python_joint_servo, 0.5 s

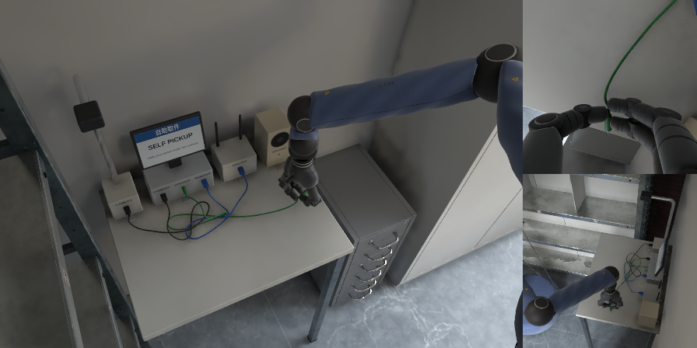R joints 88 38 -114 93 -68 -6 134, 784 -278 48, 2 -7 -100, 98 20 0, 0, tips 0 -14 159, 15 5 160, -15 11 160. Torso joints 871. Base. Camera 166 247 1166, 53 -33 -78, -51 -86 2
arm.servo_j([1.544, 0.665, -1.988, 1.626, -1.184, -0.101, 2.332])
arm.gripper.move(0.000)
arm.move_thumb(0.000, -0.014, 0.159)
arm.move_index(0.015, 0.005, 0.160)
arm.move_middle(-0.015, 0.011, 0.160)
torso.move(0.871)
base.move(0.000, 0.000, 0.000)

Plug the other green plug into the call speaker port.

arm.servo_j([1.591, 0.648, -2.056, 1.581, -1.104, -0.076, 1.766])
arm.move_thumb(0.000, -0.001, 0.151)
arm.move_index(0.015, -0.006, 0.154)
arm.move_middle(-0.015, 0.001, 0.155)
torso.move(0.873)
